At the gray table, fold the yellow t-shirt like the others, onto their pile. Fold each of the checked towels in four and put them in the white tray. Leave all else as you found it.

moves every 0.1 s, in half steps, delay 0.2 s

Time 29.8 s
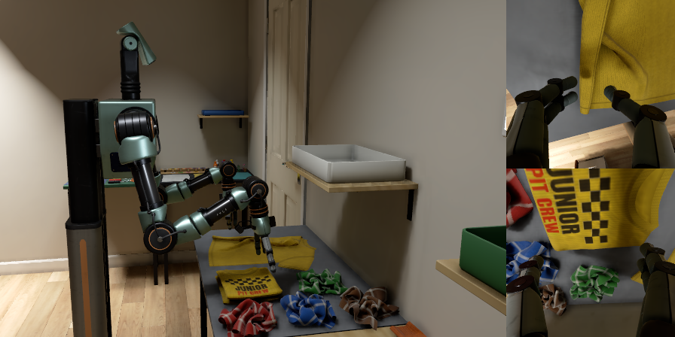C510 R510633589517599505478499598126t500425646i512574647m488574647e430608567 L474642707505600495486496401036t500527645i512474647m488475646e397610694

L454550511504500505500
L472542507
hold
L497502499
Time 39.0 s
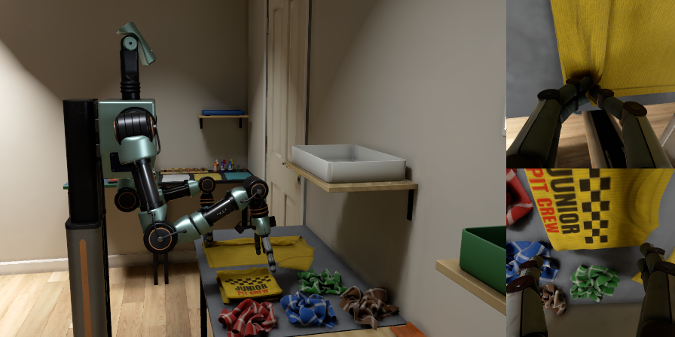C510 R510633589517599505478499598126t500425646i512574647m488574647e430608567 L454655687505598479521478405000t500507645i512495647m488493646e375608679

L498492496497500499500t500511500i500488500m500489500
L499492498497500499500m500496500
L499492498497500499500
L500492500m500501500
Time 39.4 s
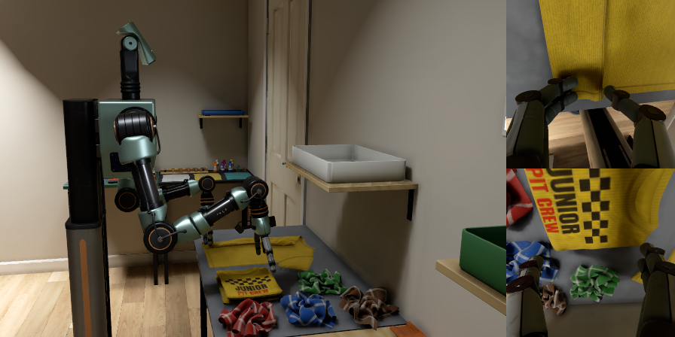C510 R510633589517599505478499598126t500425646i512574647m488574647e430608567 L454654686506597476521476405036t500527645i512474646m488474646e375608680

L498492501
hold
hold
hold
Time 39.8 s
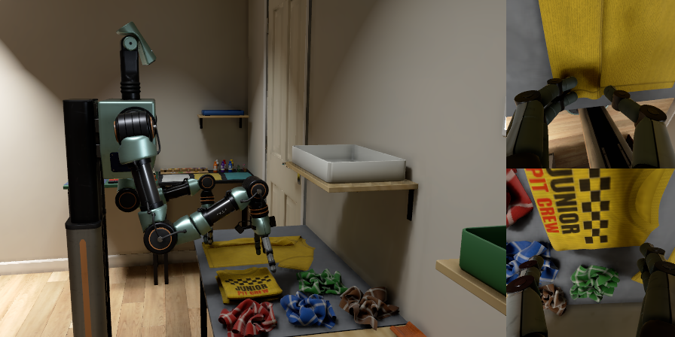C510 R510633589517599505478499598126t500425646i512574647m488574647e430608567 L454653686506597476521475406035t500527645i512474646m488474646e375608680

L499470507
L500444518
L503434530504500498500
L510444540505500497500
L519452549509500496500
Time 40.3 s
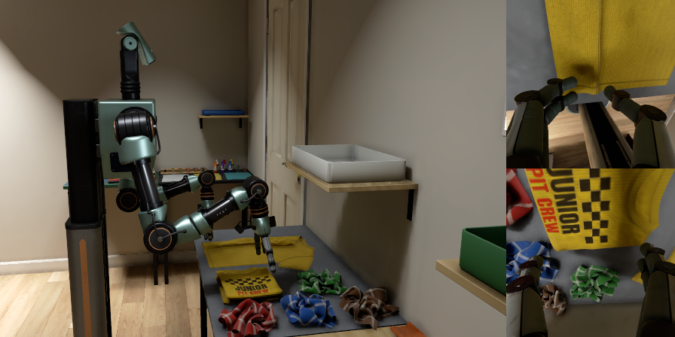C510 R510633589517599505478499598126t500425646i512574647m488574647e430608567 L454647688506597476521475406035t500527645i512474646m488475646e376609683

L526462554511498495500
L531470556513498494500
L534476557512498492500
L535482554514500491500
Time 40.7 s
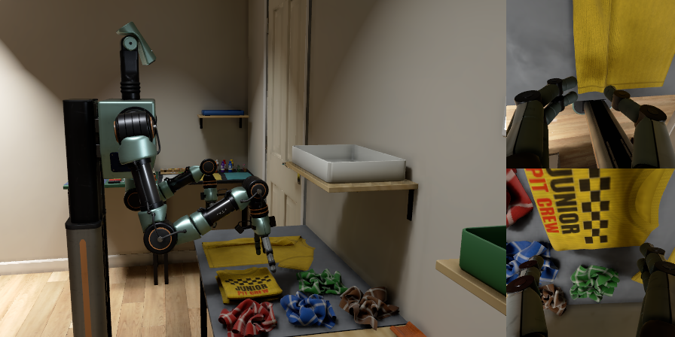C510 R510633589517599505478499598126t500425646i512574647m488574647e430608567 L458637697509598481521480404035t500527645i512474646m488475646e380610694

L537486555514500491500
L540490556514498491500
L536494554514498491500
L523496534
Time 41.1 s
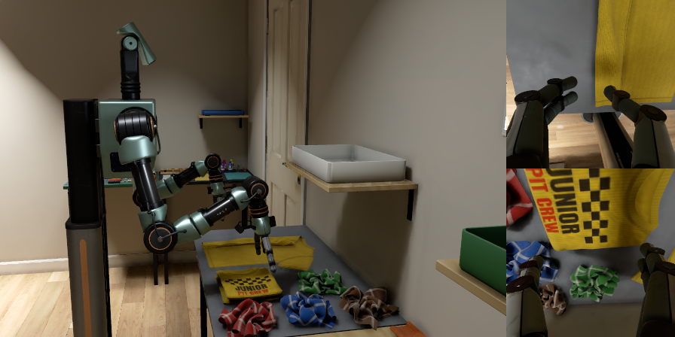C510 R510633589517599505478499598126t500425646i512574647m488574647e430608567 L466633709515598491521488403035t500527645i512474646m488475646e386609706

hold
L498498501502500499500
hold
hold
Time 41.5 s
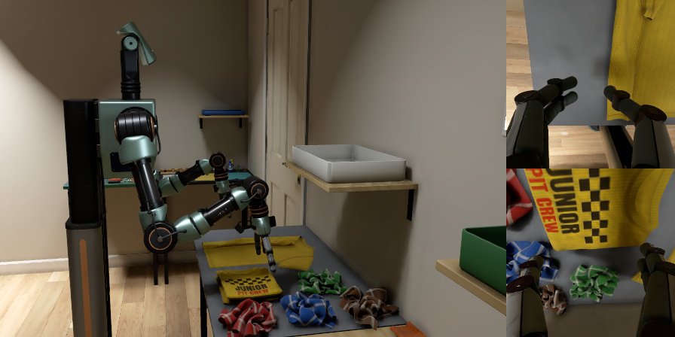C510 R510633589517599505478499598126t500425646i512574647m488574647e430608567 L472633717518598496521492403035t500527645i512474646m488475646e389608712

B500501500
B501507500
B501520500
B502535499
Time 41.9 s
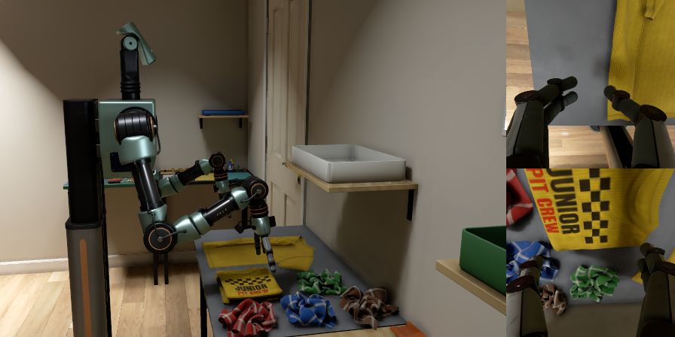C510 R510633589517599505478499598126t500425646i512574647m488574647e430608568 L472633717519598497521493402035t500527645i512474646m488475646e389608711

B503548499
B505557499
B505562499
B505563499
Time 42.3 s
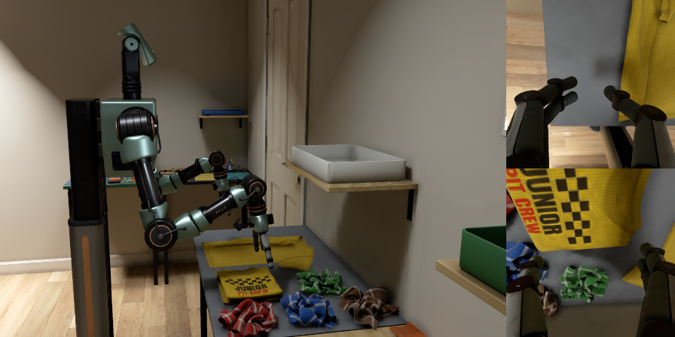C510 R508633600516598505478499598126t500425646i512574647m488574647e428608580 L470632728519598498521494402035t500527645i512474646m488475646e387608724

B504562499
B504555499
L496498497 B503545499
B503532499
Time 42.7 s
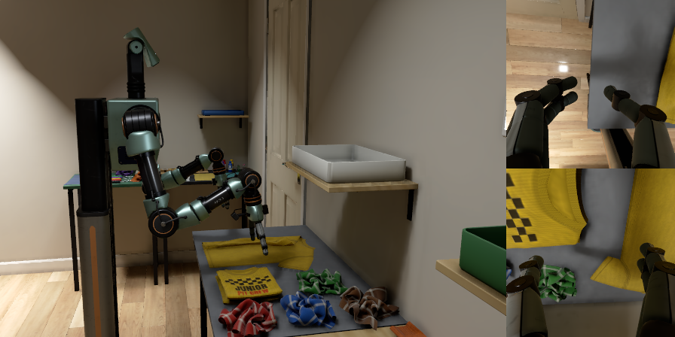C510 R505633627517599505479499598126t500425646i512574647m488574647e425608606 L467633755518598497521493402035t500527645i512474646m488475646e384608749

B501518500
hold
hold
hold
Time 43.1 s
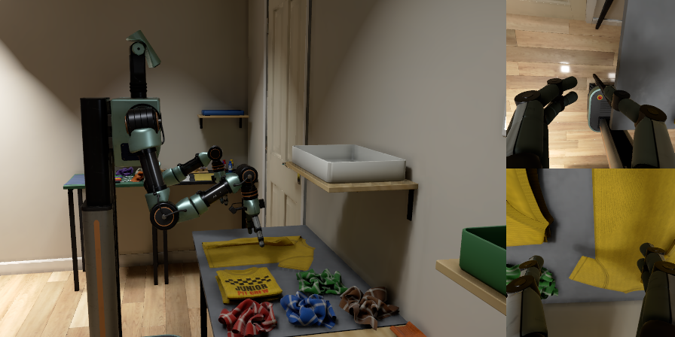C510 R503633642517599504479500598126t500425646i512574647m488574647e423608620 L465633770519598496520493402035t500527645i512474646m488475646e382608764

hold
hold
hold
hold
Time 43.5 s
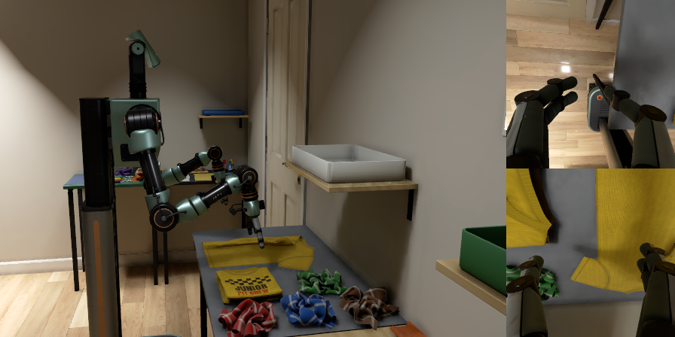C510 R503633641517599505479499598126t500425646i512574647m488574647e423608620 L465632768519598497521493402035t500527645i512474646m488475646e382608764

hold
hold
hold
R509502500500504500500t500503500i500497500m500497500
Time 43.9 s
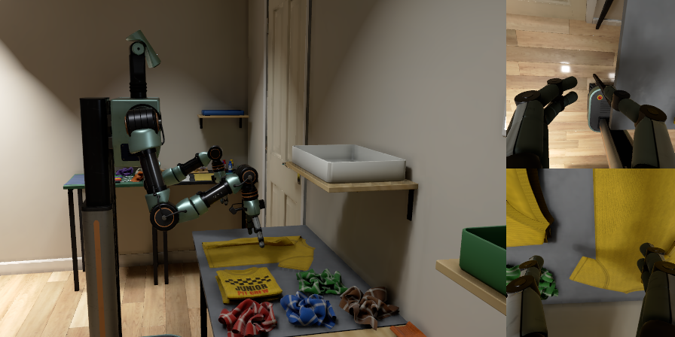C510 R503633641517599505479499598126t500425646i512574647m488574647e423608620 L465633769519598497521493402035t500527645i512474646m488475646e382608764

R520504500501508502500t500512500i500489500m500489500
R523506498502510504500i500488500m500488500
R523506498502510504500t500510499i500489499m500489499
R521506499501508502500t500507499i500490499m500490499
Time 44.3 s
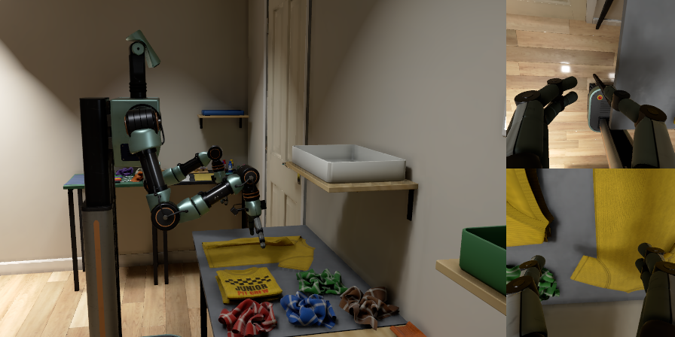C510 R505634641516599504481499598122t500430646i512569647m488569647e424607621 L465633769519598497521493402035t500527645i512474646m488475646e382608764

R521506499499508503500t500506500i500489500m500489500
R521506499499508503500t500506500i500488500m500488500
R523508498501510502500t500506500i500487500m500487500
R523508498501510502500t500508500i500488500m500488500
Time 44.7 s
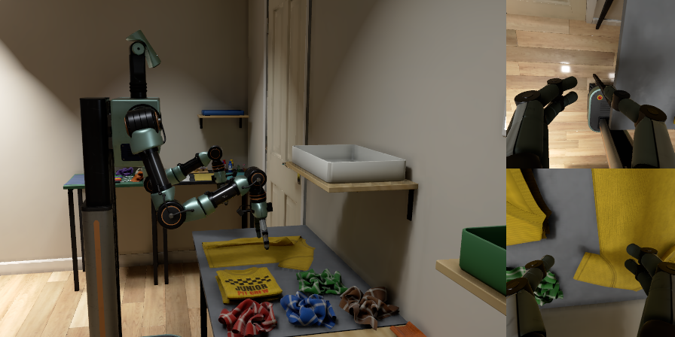C510 R510635641514599504488498599095t500442645i512554646m488554646e429606621 L465633769519598497521493402035t500527645i512474646m488475646e382608764

R521508499501508502500t500508500i500488500m500488500
R522506500501508502500t500509500i500488500m500488500
R521508499501508502500t500509500i500488500m500488500
R521506499499508503500t500509500i500489500m500489500
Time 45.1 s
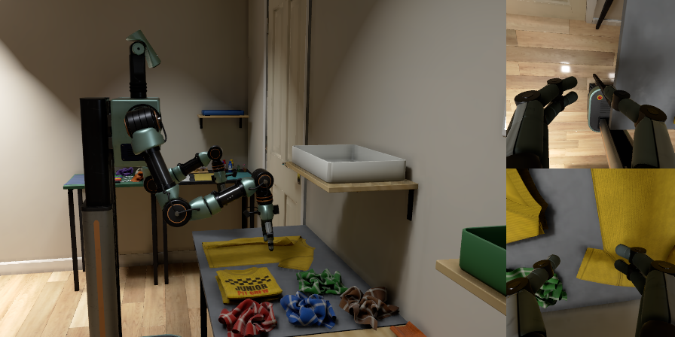C510 R515637641512599503494497600072t500450646i512539647m488539647e434604622 L465633769519598497521493402035t500527645i512474646m488475646e382608764

R521508499499508503500t500511500i500495500m500495500
R521508499501510502500t500512500i500496500m500496500
R519508498501510502500t500512500
R521506499499508503500t500502499i500496499m500496499
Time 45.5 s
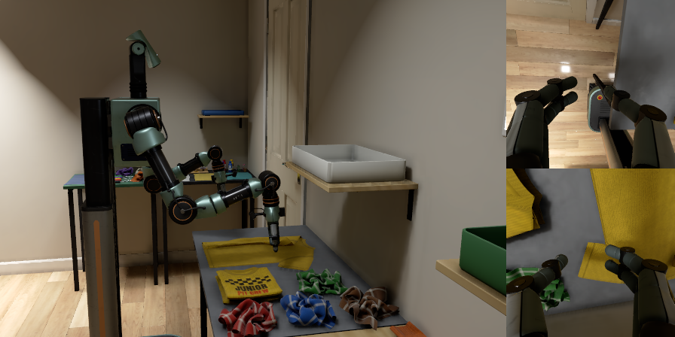C510 R520639641510599503500497600048t500462646i512527647m488527647e438603624 L465633769519598497521493402035t500527645i512474646m488475646e382608764

R521508499499508503500t500509498i500490498m500490498
R521508499501508502500t500503500i500499500m500499500
R521508499501508502500t500511498i500495499m500495499
R521508499501508502500t500500501i500505501m500505501
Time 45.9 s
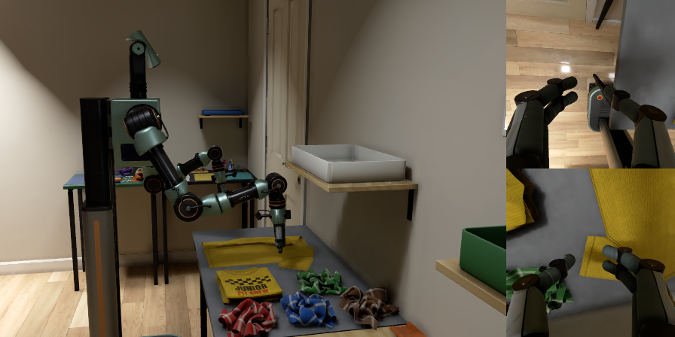C510 R524641640508600502507497600034t500471645i512522646m488522646e443600625 L465633769519598497521493402035t500527645i512474646m488475646e382608764

R521510499499508503500i500504501m500504501
R521510499499508503500
R522508500499508503500
R520508500501508502500
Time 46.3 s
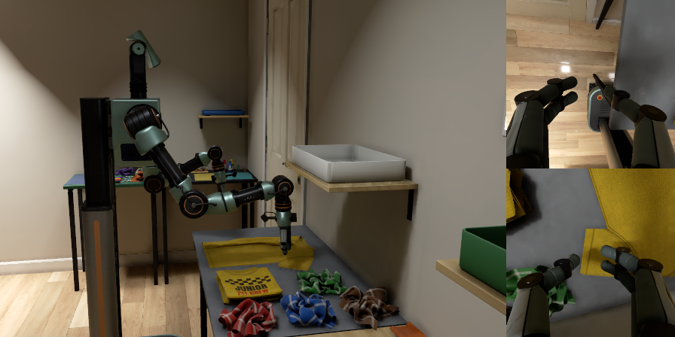C510 R529644640506600502513497599030t500476645i512523646m488523646e448598626 L465633769519598497521493402035t500527645i512474646m488475646e382608764

R522508500501508502500
R521510499499508503500
R521510499499508503500
R520510500499508503500
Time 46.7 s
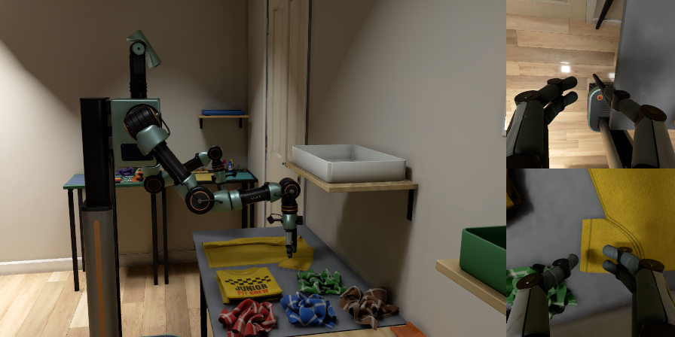C510 R534646640504600501519498598032t500475645i512524647m488524647e453594627 L465633769519598497521493402035t500527645i512474646m488475646e382608764

R520510500499508503500
R520510500499506503500
R520510500500506500500
R521510501500508500500
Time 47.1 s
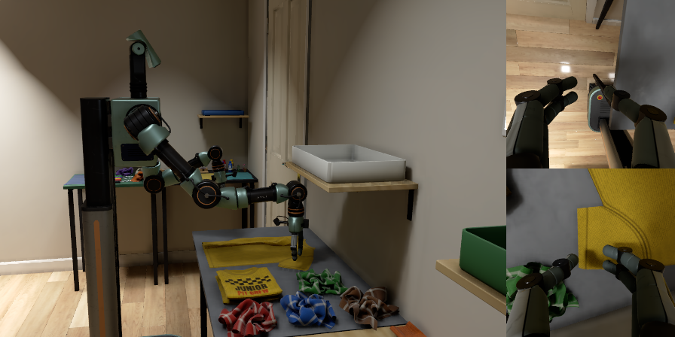C510 R539649640502600501524499597032t500475645i512524647m488524647e459589629 L465633769519598497521493402035t500527645i512474646m488475646e382608764

R518510500499508503500
R511504499
hold
R497498499
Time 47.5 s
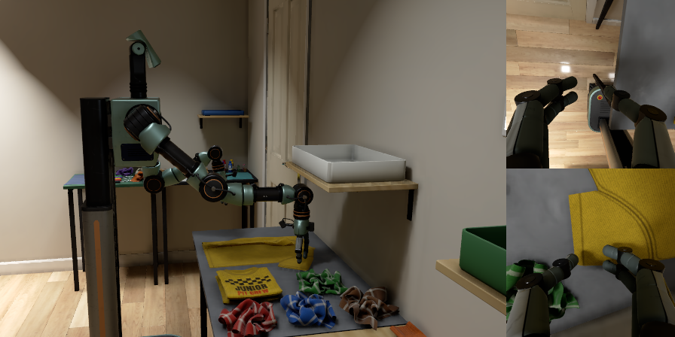C510 R543652640500600500529500596032t500475645i512524647m488524647e464583631 L465633769519598497521493402035t500527645i512474646m488475646e382608764

hold
hold
R498504501
R498512501
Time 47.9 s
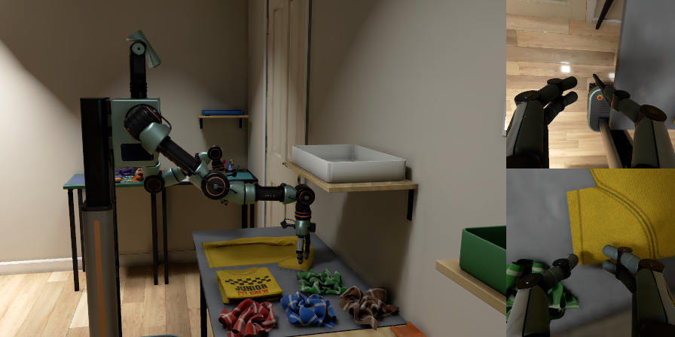C510 R544652640500600500530500595032t500475645i512524647m488524647e465582631 L465633769519598497521493402035t500527645i512474646m488475646e382608764

R499514498
R499514498
R499514498
R498514501
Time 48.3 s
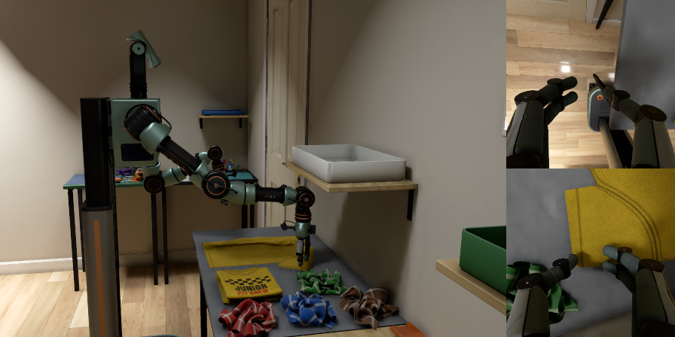C510 R544654640500600500530500595032t500475645i512524647m488524647e466582631 L465633769519598497521493402035t500527645i512474646m488475646e382608764

hold
R497500499
hold
hold
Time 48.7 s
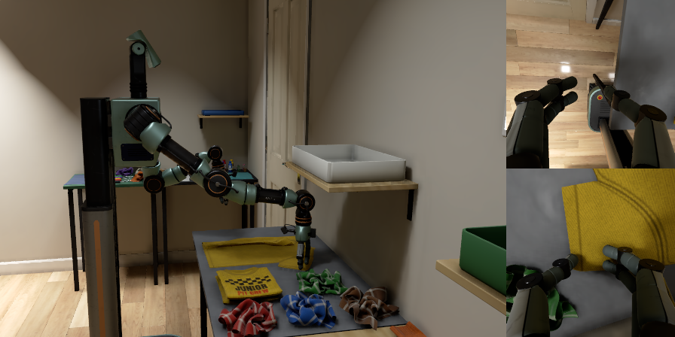C510 R544657640500600500530500596032t500475645i512524647m488524647e467580632 L465633769519598497521493402035t500527645i512474646m488475646e382608764

R497500499
hold
R497502499
hold
R497504499
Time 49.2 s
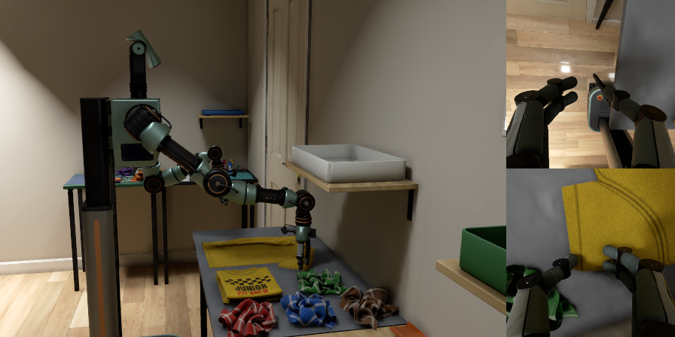C510 R544657640500600500530500595032t500475645i512524647m488524647e467580632 L465633769519598497521493402035t500527645i512474646m488475646e382608764

hold
Rt500499500
hold
Ri500501500
Rm500501500
hold
Rt500503500i500497500m500496500
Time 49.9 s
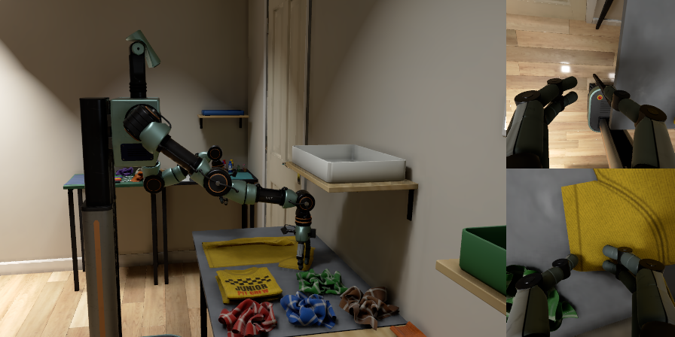C510 R544657640500600500530500596032t500475645i512524646m488524646e467580632 L465633769519598497521493402035t500527645i512474646m488475646e382608764

R498504501t500504500i500496500
R499504503m500496500
R498504505t500504500i500496500m500496500
Ri500496500m500496500
R497504504t500504501i500496501m500496501
R497504504i500496501m500496501
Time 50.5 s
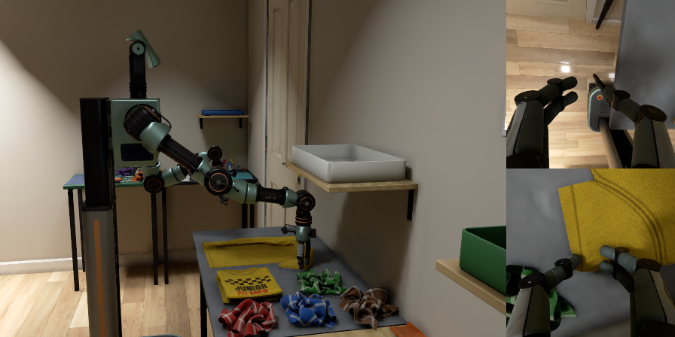C510 R545657640500600500530500596023t500479645i512520646m488519646e468579632 L465633769519598497521493402035t500527645i512474646m488475646e382608764

R498504505t500504500i500496500m500495500
R498504505t500505500i500495500m500494500
R497504504t500505500i500495500m500494500
R497504504t500504500i500495500m500495500
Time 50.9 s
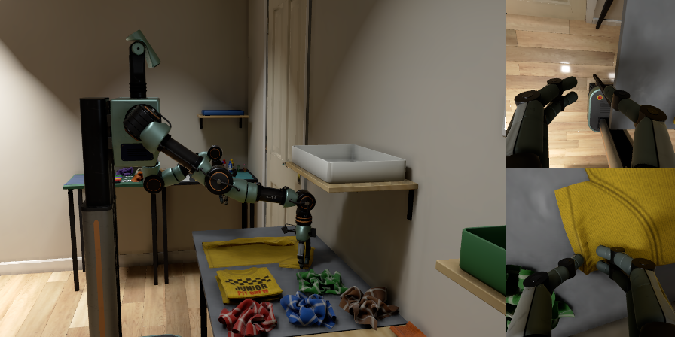C510 R545657641500600500530500596015t500483645i512515647m488514647e468578633 L465633769519598497521493402035t500527645i512474646m488475646e382608764

R497504504t500505500i500495500m500494500
R497504504i500495500m500494500
R497504504t500505500i500495500m500494500
Rt500505500i500494500m500494500
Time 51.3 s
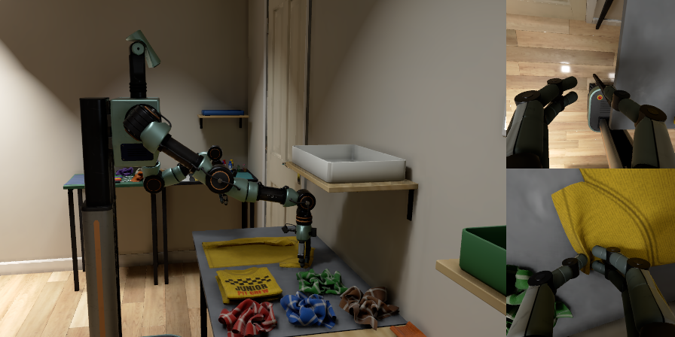C510 R545657642500600500530500596004t500488645i512510647m488508647e469578634 L465633769519598497521493402035t500527645i512474646m488475646e382608764

Rt500501500i500494500m500494500
Ri500494500
Rt500507497i500495497m500493497
Rt500518492i500488493m500487493
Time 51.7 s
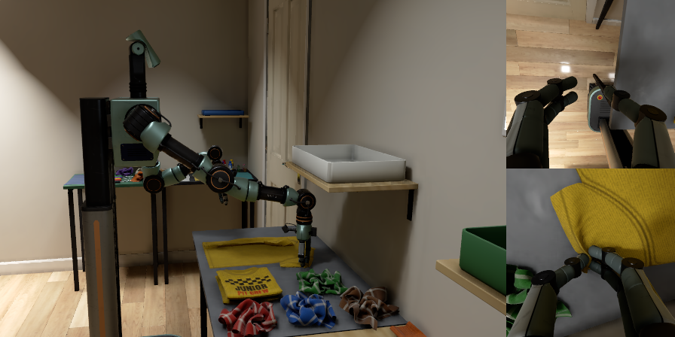C510 R546657643500600500530500596000t500489646i512505648m488504648e469577634 L465633769519598497521493402035t500527645i512474646m488475646e382608764

Rt500526486i500482490m500481489
Rt500527485i500481490m500479488
R496502500
R492488506501496497500
R490472516504492494500
R489462523503490492500
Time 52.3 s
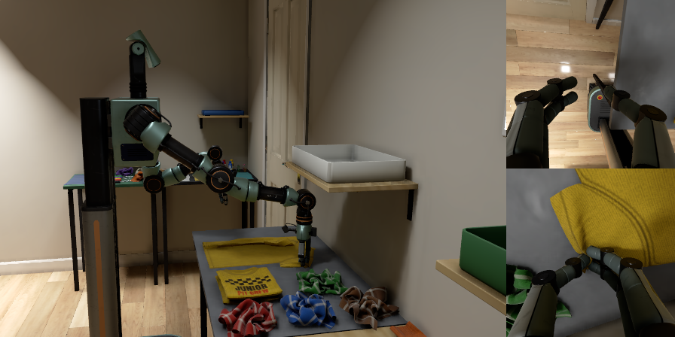C510 R545657643500600500529500596000t500491645i512503646m488503647e469577634 L465633769519598497521493402035t500527645i512474646m488475646e382608764

R490458525503488492500
R488462526501488493500
R490464527501486493500
R491466528499484494500
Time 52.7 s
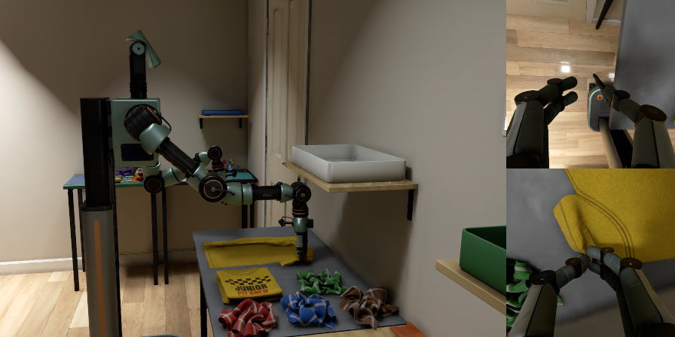C510 R544650648506600502522497598000t500491645i512503646m488503647e462585634 L465633769519598497521493402035t500527645i512474646m488475646e382608764

R490466529499484494500
R488468530499484494500
R487470533499482494500
R488472536500480496500
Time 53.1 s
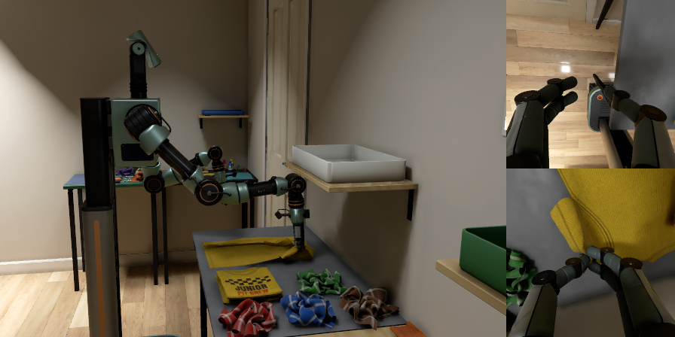C510 R542643654510599502511497599000t500491645i512503646m488503647e458589637 L465633769518598497521493402035t500527645i512474646m488475646e382608764

R488476536500480496500
R489480538499480498500
R487482537499482498500
R488482539500482500500
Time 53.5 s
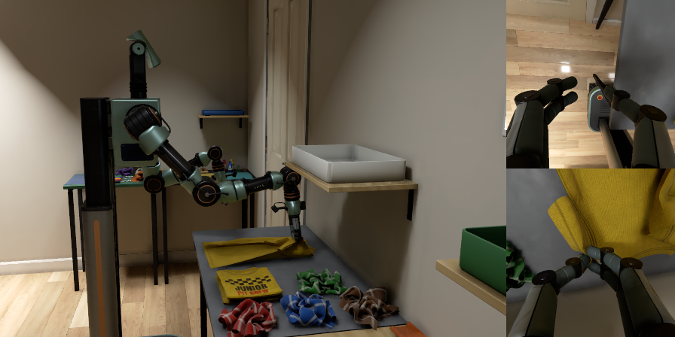C510 R540638661513599504497497600000t500491645i512503646m488503647e456591641 L465633769519598497521493402035t500527645i512474646m488475646e382608764

R486486540500480500500
R488488541500480500500
R487490542502478499500
R487492542502478499500
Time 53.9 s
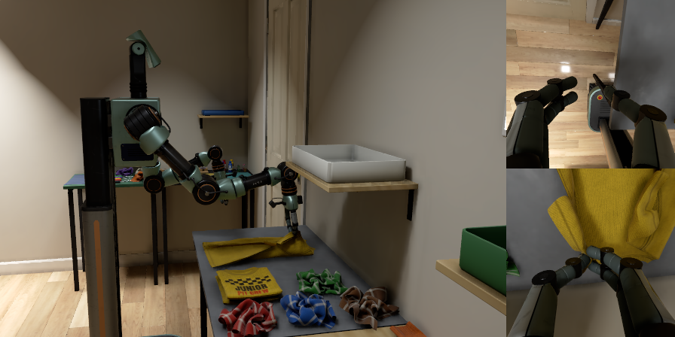C510 R538635670513599505483497598000t500491645i512503646m488503647e454590646 L465633769519598497521493402035t500527645i512474646m488475646e382608764

R487498542500478500500
R488504539501480502500
R488510539502478504500
R488514536503478505500
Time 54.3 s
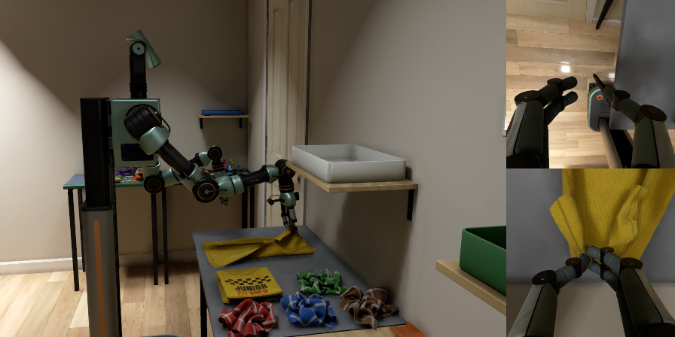C510 R536634679512599507467497595000t500491645i512503646m488503647e453589652 L465633769519598497521493402035t500527645i512474646m488475646e382608764

R489518538503478505500
R490520536504478505500
R488522535504478505500
R489524532502480504500
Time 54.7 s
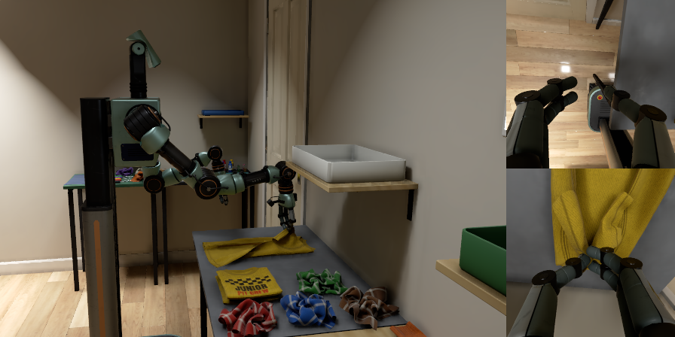C510 R534638687507599511453494588000t500491645i512503646m488503647e454587655 L465633769519598497521493402035t500527645i512474646m488475646e382608764

R490524531504480503500
R490528529504480503500
R491528524504480503500
R493518514
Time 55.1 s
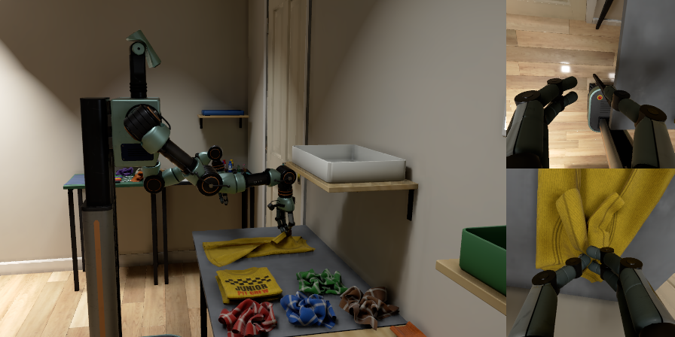C510 R532643694502599513441490580000t500491645i512503646m488503647e456584658 L465633769519598497521493402035t500527645i512474646m488475646e382608764

R497506504
hold
hold
hold
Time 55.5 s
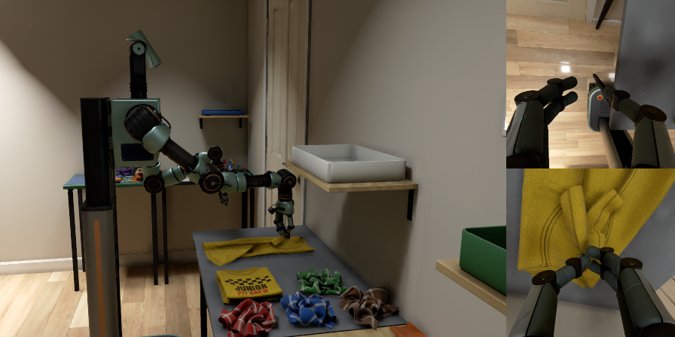C510 R531647697500599514435489576000t500491645i512503646m488503647e457582659 L465633769519598497521493402035t500527645i512474646m488475646e382608764

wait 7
R498508505501496502500
R496518511502494504500
R495522513501494506500
R494520512501494506500
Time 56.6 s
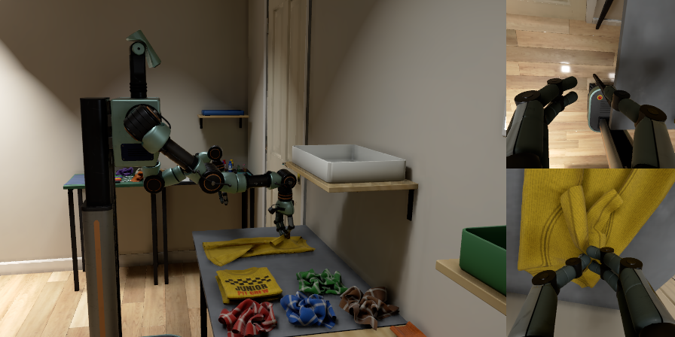C510 R531648698500599515435489575000t500491645i512503646m488503647e458582659 L465633769519598497521493402035t500527645i512474646m488475646e382608764

R496510506
hold
R497498499
hold
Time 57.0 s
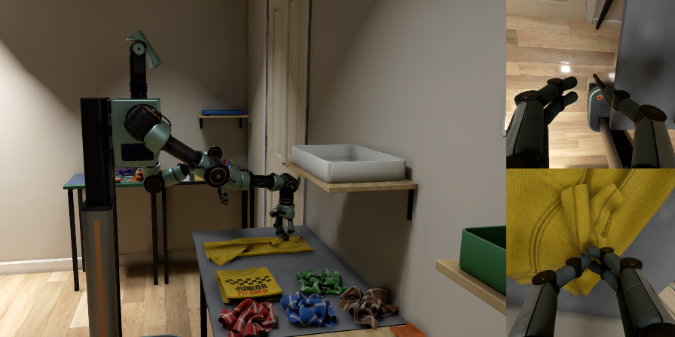C510 R531652700495599515432486572000t500491645i512503646m488503647e462577660 L465633769519598497521493402035t500527645i512474646m488475646e382608764

hold
hold
R496496502502500499500t500524486i500483490m500481489
R495496503t500512492i500495495m500493494
R493496503504500500500t500494498i500512499m500511498
